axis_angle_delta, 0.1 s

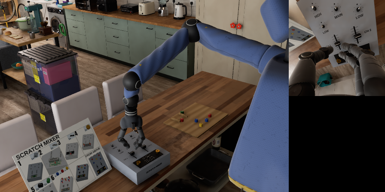R 708 147 150, 3 4 -100, -53 -85 -5, 19, tips 0 -22 176, 15 22 178, -15 17 177. Base. Camera -265 1044 1087, 62 -64 -45, -73 -68 -5

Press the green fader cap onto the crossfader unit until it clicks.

position: 0.3 -1.9 1.4; rotation: 0.96 -0.25 -0.15 10.0; gripper: 2.1; thumb: 0.0 0.0 0.0; index: 0.0 0.0 0.0; middle: 0.0 0.4 0.1
base: 0.0 0.0 0.0
